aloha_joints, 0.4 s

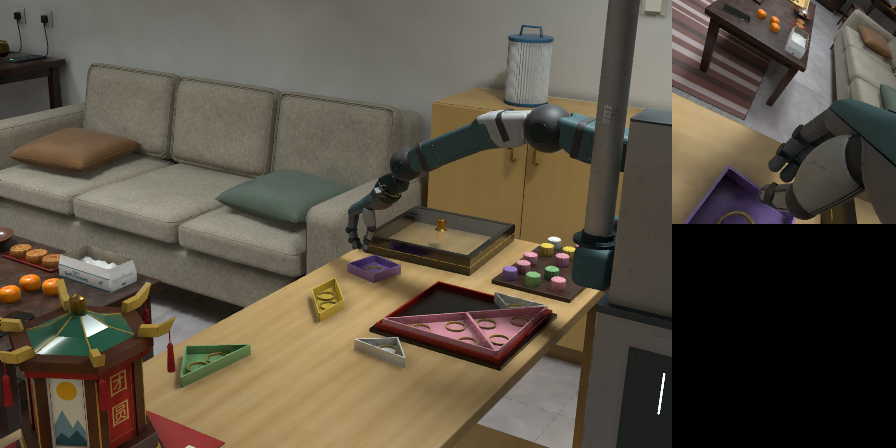R joints -87 73 45 29 15, 72 771 58, -15 -4 -99, 25 97 -8, 13, tips 15 33 125, 21 61 125, 4 61 126. Torso joints 618. Base. Camera -1696 -301 834, 79 51 -33, 55 -84 1
[-1.525, 1.279, 0.778, 0.507, 0.253, 0.14, 0.015, 0.033, 0.125, 0.021, 0.061, 0.125, 0.004, 0.061, 0.126, 0.618, 0.000, 0.000, 0.000]

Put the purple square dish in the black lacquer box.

[-1.523, 1.351, 0.748, 0.459, 0.254, 0.14, 0.016, 0.033, 0.125, 0.021, 0.061, 0.125, 0.004, 0.062, 0.126, 0.618, 0.000, 0.000, 0.000]
